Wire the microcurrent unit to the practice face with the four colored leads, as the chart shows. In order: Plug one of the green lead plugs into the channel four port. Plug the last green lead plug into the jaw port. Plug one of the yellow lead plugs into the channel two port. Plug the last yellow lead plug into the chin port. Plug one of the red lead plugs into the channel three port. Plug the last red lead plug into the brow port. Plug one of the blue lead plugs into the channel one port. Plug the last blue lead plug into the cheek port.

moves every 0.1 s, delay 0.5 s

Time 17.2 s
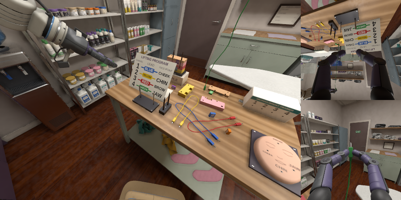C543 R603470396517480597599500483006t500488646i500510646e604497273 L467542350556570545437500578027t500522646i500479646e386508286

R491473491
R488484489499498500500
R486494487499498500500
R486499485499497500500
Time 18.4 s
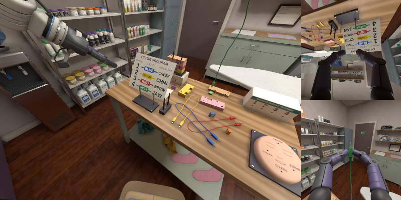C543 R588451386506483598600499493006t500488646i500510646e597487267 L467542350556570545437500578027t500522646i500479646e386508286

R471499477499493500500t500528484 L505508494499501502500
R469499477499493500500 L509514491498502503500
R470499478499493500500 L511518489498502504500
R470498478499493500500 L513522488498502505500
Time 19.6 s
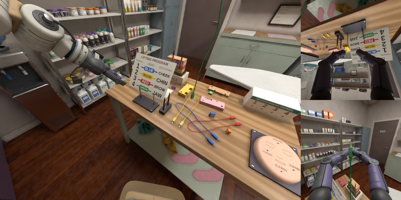C543 R550451359479486597598500522006t500488646i500510646e601480254 L477560341550578537442498582027t500522646i500479646e392509293

R476499482502495500500 L516527485497503504500e521503514
R479499484501495500500 L515527486497504505500e522501513
R481499485501495500500 L515527487497504505500e524504514
R484499487502496500500e498503507 L517526488497503504500
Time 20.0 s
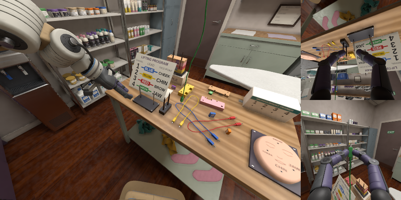C543 R538451352471485594595500530006t500487646i500510646e600479253 L482570336546583532446498584027t500522646i500479646e397509297

R485498488502497501500e499505511 L518526489497503504500
R488499490501497501500e498504509 L520526491497503504500
R490499491 L521524495498503504500
R492499493501498500500 L522519501498503503500
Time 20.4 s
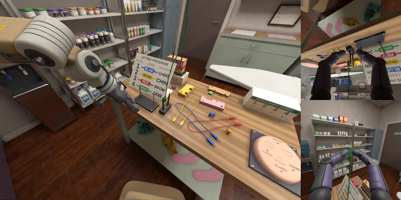C543 R528451345464482592593500537006t500487646i500510646e599478252 L488582331542587526451498587027t500522646i500479646e406511303

R494498494 L521514505498502502500
L516510506499501501500
R498499497 L512506504500501501500
hold
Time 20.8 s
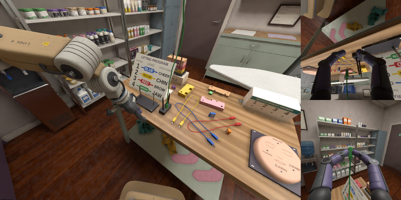C543 R522451341460480589591500541006t500487646i500510646e598479254 L496594327538591520455499589027t500522646i500479646e417514309

L501499500
hold
R500498499 L500499499
hold
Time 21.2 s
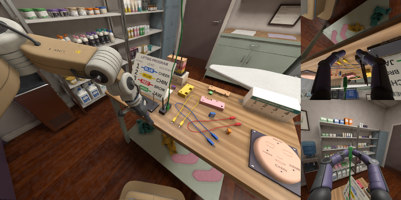C543 R520451340459480589591500542006t500487646i500510646e597479254 L504600329535592517457500590027t500522646i500479646e427518312

hold
hold
hold
hold
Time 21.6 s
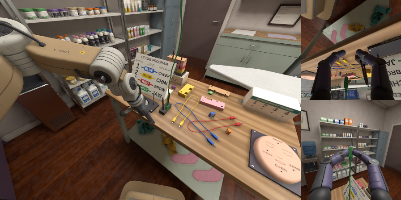C543 R520451339459480589591500542006t500487646i500510646e597479254 L505601329535592517457500590027t500522646i500479646e429518313

hold
hold
hold
hold
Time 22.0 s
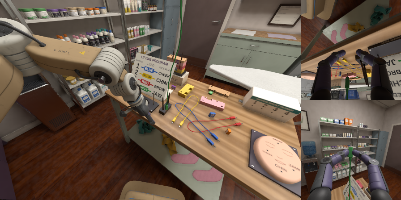C543 R520451340459480589591500542006t500487646i500510646e597479254 L505601329535592517457500590027t500522646i500479646e429518313

hold
hold
hold
hold
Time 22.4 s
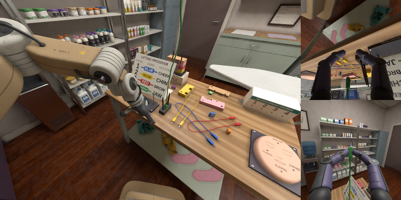C543 R520451340459480589591500542006t500487646i500510646e597479254 L505601329535592517457500590027t500522646i500479646e429518313

hold
hold
hold
L505491501500501500500
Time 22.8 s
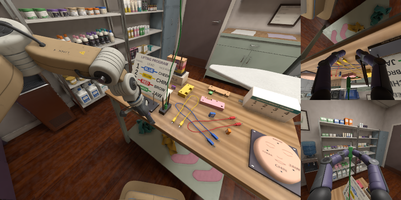C543 R520451340459480589591500542006t500487646i500510646e597479254 L505601329535592517457500590027t500522646i500479646e429518313

L511483503
L517477505500502500500
L520474506
L522474507501502500500
L524477507
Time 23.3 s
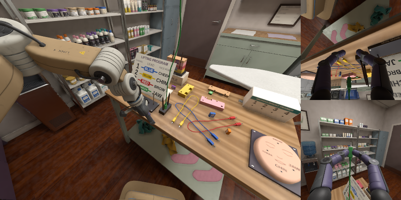C543 R520451340459480589591500542006t500487646i500510646e597479254 L505601329535592517457500590027t500522646i500479646e429518313

L523484507
L520490507
L511495504
L503498501500500499500
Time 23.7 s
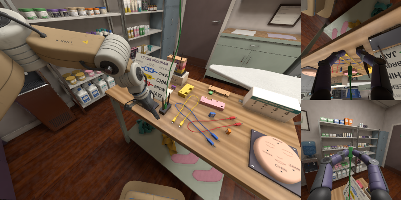C543 R520451340459480589591500542006t500487646i500510646e597479254 L511593332535592516459500591027t500522646i500479646e434514311

hold
hold
hold
hold
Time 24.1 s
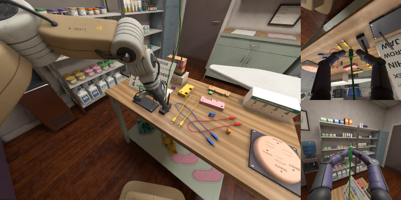C543 R520451340459480589591500542006t500487646i500510646e597479254 L521586335535592516461499592027t500522646i500479646e445511310

hold
hold
hold
hold
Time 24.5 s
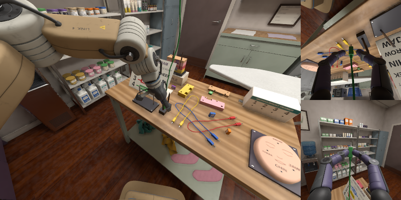C543 R520451340459480589591500542006t500487646i500510646e597479254 L521586335536592515461500592027t500522646i500479646e445511310

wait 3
Rt500515493i500481491 L498498498
L496498498501500500500t500494500i500505500
hold
Lt500494500
Lt500494500i500505500
Lt500495500i500505500
Lt500494500i500505500
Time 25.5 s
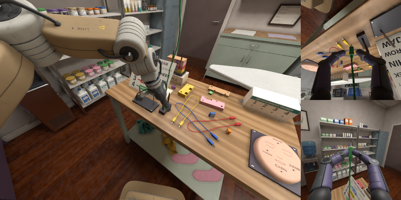C543 R520451340459480589591500542006t500488646i500510646e597479254 L521586335536592516461499592025t500521646i500479646e444511310

Lt500494500i500505500
Lt500494497i500509496
Lt500484491i500525487
Lt500475484i500538475
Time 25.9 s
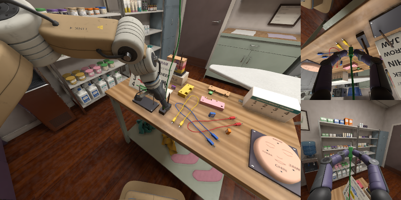C543 R520451340459480589591500542006t500488646i500510646e597479254 L521586335536592516461499592013t500514646i500484647e443511310

Lt500473483i500539474
Lt500473484i500539474
hold
hold
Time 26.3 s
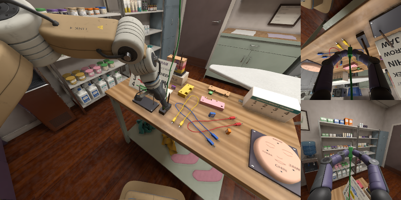C543 R520451340459480589591500542006t500488646i500510646e597479254 L521586335536592516461499592008t500511647i500486647e444511310

R504504499497500499500 L498489499502499499500
R509510500493501498500 L496478500503498497500
R515517502489502497500 L495465500505497494500e482483493
R518523503485503496500t500516492i500478489 L493457500506496492500
R522529504483503495500t500519491i500474487 L492452500507495491500
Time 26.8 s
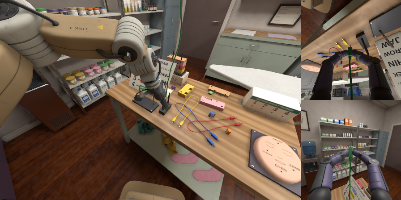C543 R520451340459480589591500542006t500488646i500510646e597479254 L521586335536592516461499592005t500509645i500487646e444511310

R525533505482504495500t500521489i500471483 L491449501507495490500
R526537506483505495500t500524487i500467480 L489450503506495490500
R527540507483505495500t500526485i500464476 L485451504506495490500
R527542507483505495500t500528483i500461473 L479453506506495490500
